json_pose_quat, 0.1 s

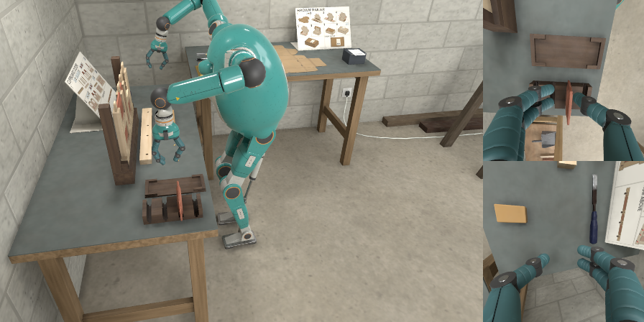R 387 -409 944, 27 -2 -96, 96 0 27, 42, tips 0 -30 145, 12 29 147, -12 29 147. L 363 528 946, 0 0 -100, -100 2 0, 28, tips 0 23 145, 12 -22 147, -12 -22 147. Base. Camera 349 1659 1703, -18 -80 -57, -98 21 1
{"right": {"position": [0.387, -0.409, 0.944], "rotation": [0.105, 0.702, 0.699, 0.090], "gripper": 0.042, "thumb": [0.000, -0.030, 0.145], "index": [0.012, 0.029, 0.147], "middle": [-0.012, 0.029, 0.147]}, "left": {"position": [0.363, 0.528, 0.946], "rotation": [0.001, 0.701, -0.713, -0.002], "gripper": 0.028, "thumb": [0.000, 0.023, 0.145], "index": [0.012, -0.022, 0.147], "middle": [-0.012, -0.022, 0.147]}, "base": [0.000, 0.000, 0.000]}

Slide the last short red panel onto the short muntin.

{"right": {"gripper": 0.043, "thumb": [0.000, -0.030, 0.146], "index": [0.012, 0.029, 0.146], "middle": [-0.012, 0.028, 0.147]}, "left": {"position": [0.349, 0.569, 0.921], "thumb": [0.000, 0.022, 0.145]}}
